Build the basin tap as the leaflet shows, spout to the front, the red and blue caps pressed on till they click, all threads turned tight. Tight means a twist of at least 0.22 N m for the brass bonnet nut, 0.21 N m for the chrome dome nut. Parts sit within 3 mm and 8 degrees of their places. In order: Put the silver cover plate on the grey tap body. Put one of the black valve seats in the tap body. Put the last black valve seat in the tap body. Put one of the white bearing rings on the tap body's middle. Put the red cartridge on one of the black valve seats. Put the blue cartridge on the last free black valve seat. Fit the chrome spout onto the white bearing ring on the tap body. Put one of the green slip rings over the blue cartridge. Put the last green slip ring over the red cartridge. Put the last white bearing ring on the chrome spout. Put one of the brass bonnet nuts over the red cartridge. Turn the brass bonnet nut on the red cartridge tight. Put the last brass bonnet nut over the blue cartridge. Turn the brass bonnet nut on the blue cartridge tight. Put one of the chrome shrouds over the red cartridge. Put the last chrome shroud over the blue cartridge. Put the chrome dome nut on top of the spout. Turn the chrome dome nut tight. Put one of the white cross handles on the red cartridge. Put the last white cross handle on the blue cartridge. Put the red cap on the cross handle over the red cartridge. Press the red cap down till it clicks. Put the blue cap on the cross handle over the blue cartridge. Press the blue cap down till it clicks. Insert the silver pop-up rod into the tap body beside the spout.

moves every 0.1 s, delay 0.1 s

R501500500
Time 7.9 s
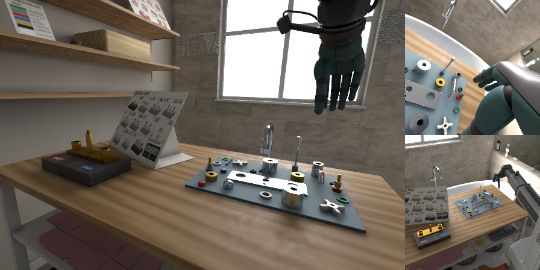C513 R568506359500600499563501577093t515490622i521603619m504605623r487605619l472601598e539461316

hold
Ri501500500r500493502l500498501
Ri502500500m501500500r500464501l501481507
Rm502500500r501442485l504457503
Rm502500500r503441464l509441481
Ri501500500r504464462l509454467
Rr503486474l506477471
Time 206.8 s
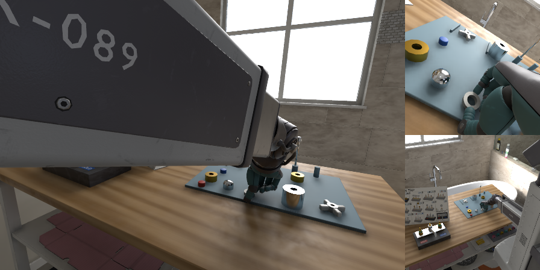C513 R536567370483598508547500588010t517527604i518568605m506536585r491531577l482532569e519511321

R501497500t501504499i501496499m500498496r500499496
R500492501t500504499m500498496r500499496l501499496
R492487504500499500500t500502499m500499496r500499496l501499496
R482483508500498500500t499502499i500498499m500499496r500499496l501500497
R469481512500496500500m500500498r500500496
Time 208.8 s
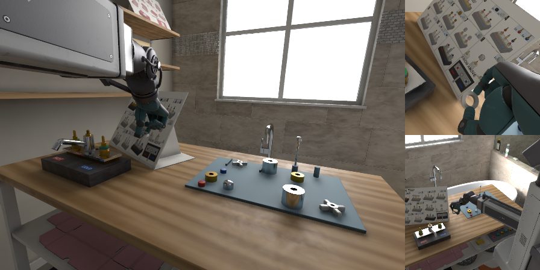C513 R458534396483599502519501598007t517528604i518566605m506533573r492529566l483531559e464484341

R452491516501495501500
R452494515501495501500
R451496515500494501500
R451498516500494501500
R451499516500495501500
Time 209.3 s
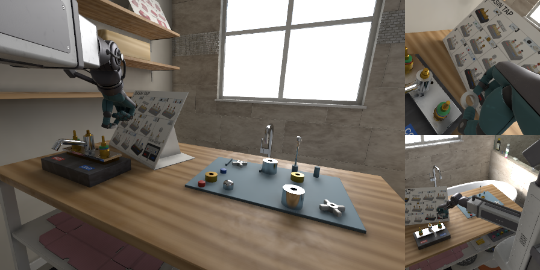C513 R428530406483599501508501600007t517528604i518566605m506533573r492529566l483531559e441481352

R453500515500495501500
R462504513500496501500
R473508509501497500500
R486507505t501504498i500497500
R497502502500499501500t501503498i500498500m500500502r499500500l500500502
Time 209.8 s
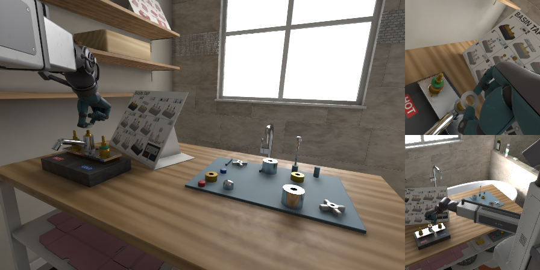C513 R409533412483599500502500600007t518528604i518566605m506533573r492529566l483531559e427483359

Rm500500503r499500501l500500503
Rm500500504r500500502
R502500500499500500500l501500503
R502502500493500498500
R502504501487500496500
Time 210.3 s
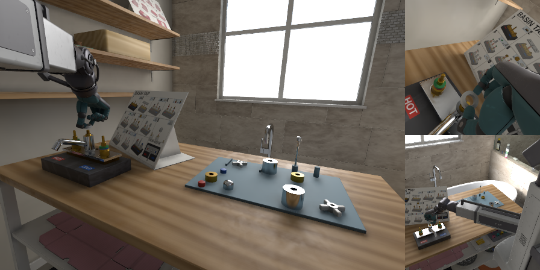C513 R409533412484599495502505600007t518528604i518567606m507533577r492529569l483531562e427482361

R502505501488500496500
R502506500493500498500
R502507500497500499500
R502508500
R501508500
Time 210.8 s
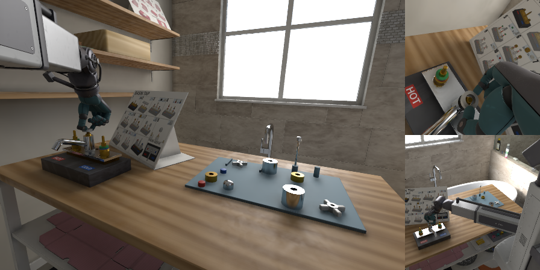C513 R410537411488598483502517599007t518528604i518567606m507533577r492529570l483530562e425482367

R501508501
hold
hold
hold
Rt499502499m500501501r499500500
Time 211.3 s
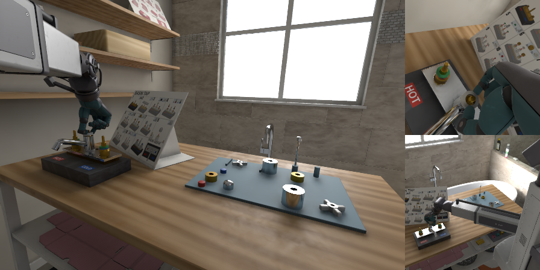C513 R410539412488598483502517599007t518528604i518567606m507533577r492529570l483530562e425484367

Rt500501500i500499500m500500501r499500500
Rt500499500i500501500m500500499r500500499l500500499
Rm500500499r501500499l500500499
Rt500499500i500501500l501500500
Rt500498500i500501500l500500501
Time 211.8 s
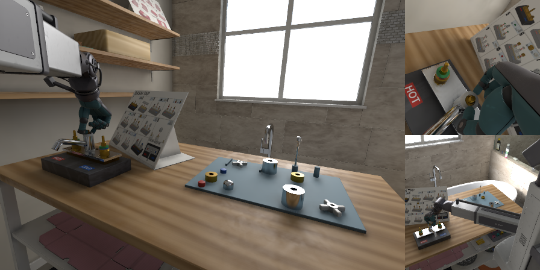C513 R410539412488598483502517599008t518528604i517568606m507533577r492529569l483530561e425484367

Rt500496500i500503500
Rt499494501i499506500m500501503r499500503l500500502
Rt499496501m500502507r499500504l500501502
Rm500502507r499501506l500501502
Rm500502506r499501503l500501502
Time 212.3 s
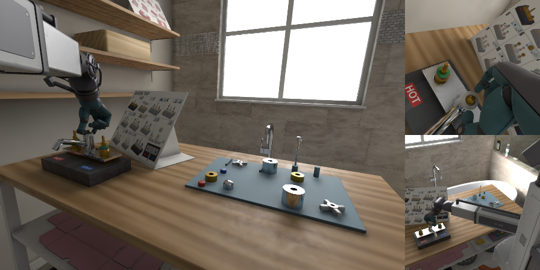C513 R410539411488598483502517599018t517522605i517575606m507535583r492530574l482531564e425484367

R501499500i500500499r500501504l500501506
R501498500m500501502
R501498500r500501502l500501504
R502495500m500500501l500501502
R502485500
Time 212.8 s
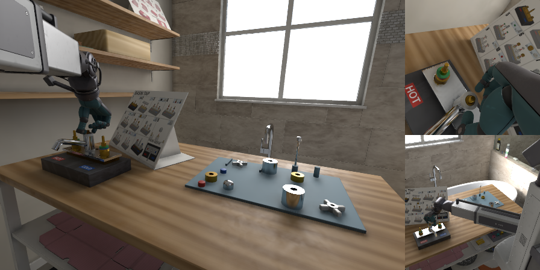C513 R410538411488598483502517599019t517522605i517575605m507536586r492531578l482532570e425484367

R502476500
R501482500
hold
hold
hold
Rt500499501i500501502m500501501
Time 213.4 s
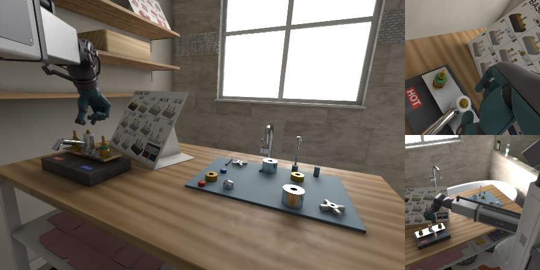C513 R410531411488598483502517599019t517522605i517575605m507536587r491532579l482532570e425478367

Rt500495506i500507509m499506511
Rt502485513i502518514m498525528
Rt500476515i504524511m499545533
Rt497475510i506519504m501552523
Rt499485504i505510500m502544508
Rt500492500i503504499m501526500
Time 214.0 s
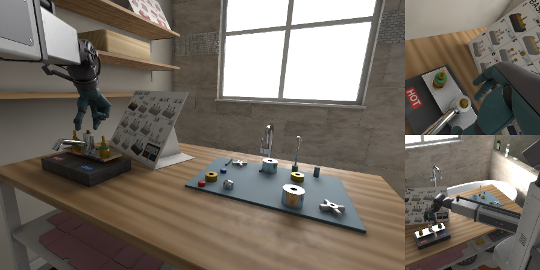C513 R410531411488598483502517599077t517497622i520600620m505579622r491532579l482532570e425478367

Rt499497500
hold
R513498498500499500500t498505500i500497501m500495500
R534496495501496500500t499509500i500494502m500491500
R549495492502495499500t500511500i500491503m500489501
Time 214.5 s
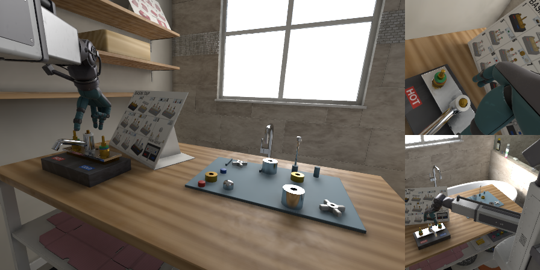C513 R414530411488598483501517599093t515493622i523602620m506602623r491532579l482532570e431477366

R553495491503494498500t500510499i500490502m500489500
R553496490503494498500t500510500i500490502m500489500
R552497490502494499500t500511500i500491501m500489500
R552497491502494499500t500509500i500491501m500489500
R553498491502494498500t500507500m500495500
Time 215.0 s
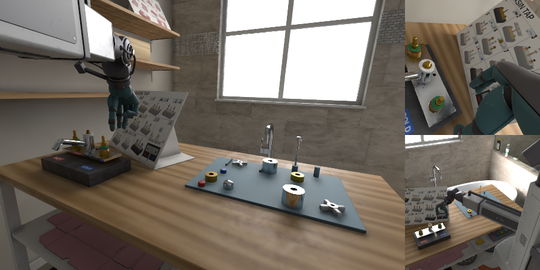C513 R439528406491599487491512599064t515508622i523588623m506586623r491532579l482532570e450476359

R552500491502494498500t500505500i500495500m500496500
R552501491502494499500
R552501491502494499500t500499500i500498500m500499500
R552503491503495499500t499500500i500498500
R552509490503494499500t500498500i501500500m500499500
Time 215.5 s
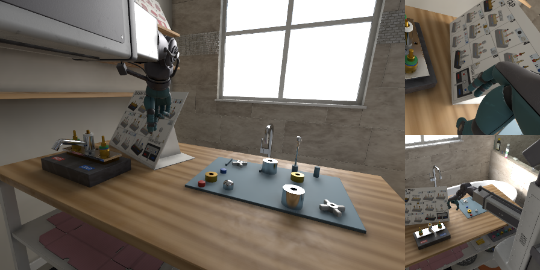C513 R470528400495599491478507597049t515515622i523580623m506579623r491532579l482532570e479478352

R550516490502494498500t500504499i500497500m500497499r500499497l500499499
R547522492502494498500t500502500i500499500m501500500r500500499l500500501
R545526492503494499500t500504500i500498500m500499500r500500499l501500500
R544529492503494499500t500499500i500501500m500502500r500500501l500501501
R543531492502494499500t500499500
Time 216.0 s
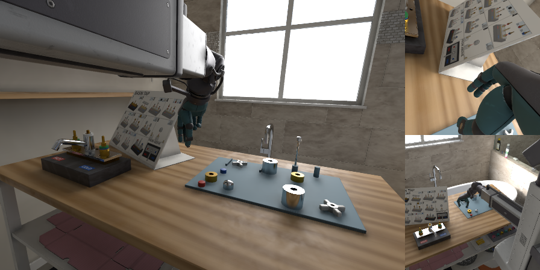C513 R495539394497600497467502594045t515518622i524578623m506577623r491531578l482532570e501489347

R537531493502495499500i500501500m500501500l500500501
R529531495502496499500
R518525496r500500499
R508512498500499500500
hold
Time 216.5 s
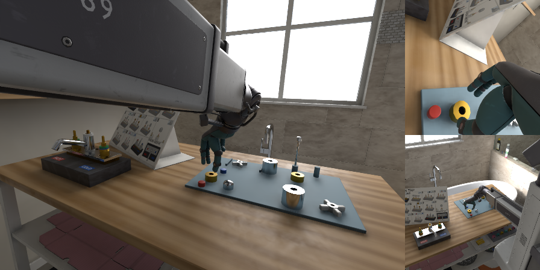C513 R510554391498600500460500592047t515517622i524579623m506579623r492531578l482532570e513500346

hold
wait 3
R500500500
hold
hold
hold
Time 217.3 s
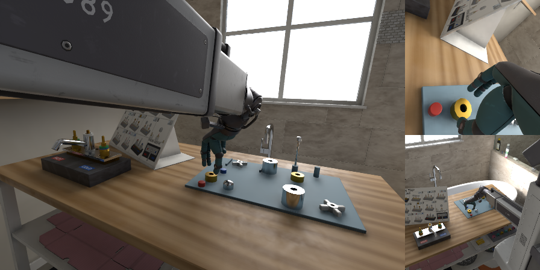C513 R510554391498600499460500592047t515517622i524579623m506579623r492531578l482532570e513500346

R501508500
R501515500
R501514500
R501510500
R501507500
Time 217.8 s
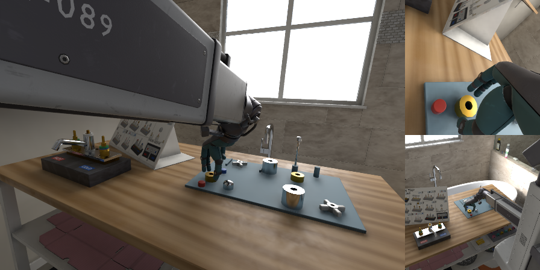C513 R510560391498600500460500592047t515517622i524579623m506579623r492531578l482532570e513505346

R501505500
R501503500
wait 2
Rt500503500i500497500m500497500
Rt500504500i500496500m500495500
Ri500495500m500495500
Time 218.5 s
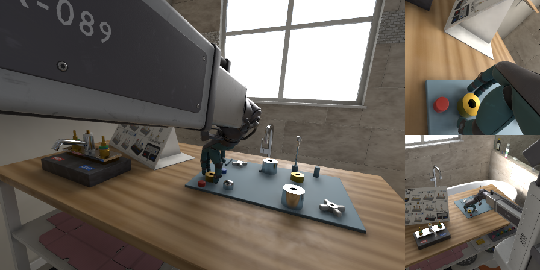C513 R510562391498600499460500592044t515518622i524577623m506577623r492531578l482532570e513506346

Rt500504500i500494500m500495500
Ri500494500m500495500
Rt500504500i500494500m500495500
Rt500504500i500494500m500501500
Rt500501500i500496500m500499500
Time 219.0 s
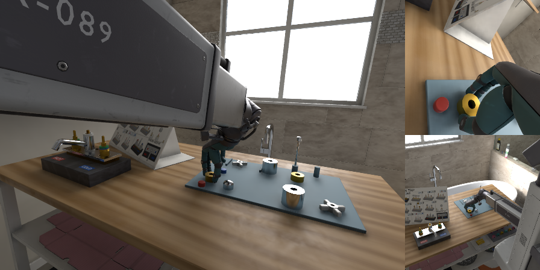C513 R510561391498600500460500592033t515522622i524569623m506571623r492531578l482532570e513506346

Rt501507498i500496499m500496499r500500498l500500499
Rt501513496i499494498m500493498r500499496l501499496
R501498500t501512497i499495499r500499496l502499496
R501494500t501512497i499494499r500499496l502500496
R499487501r500499496l502500496
